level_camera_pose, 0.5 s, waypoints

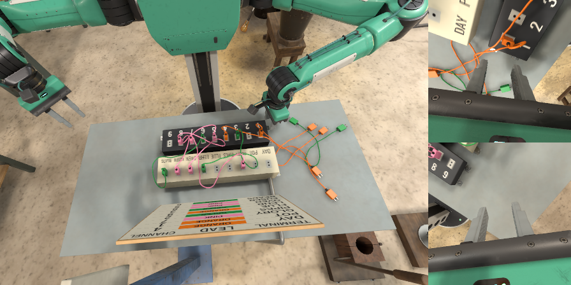R -474 494 340, 20 97 -16, -66 1 -76, 38. L 169 651 399, 2 100 1, -28 0 96, 38. Camera 818, -6 90 44, 100 7 0
R381623335520597484434501424038 L542663350502600501472500596038

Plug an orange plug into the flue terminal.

L579665350552581527454500589038
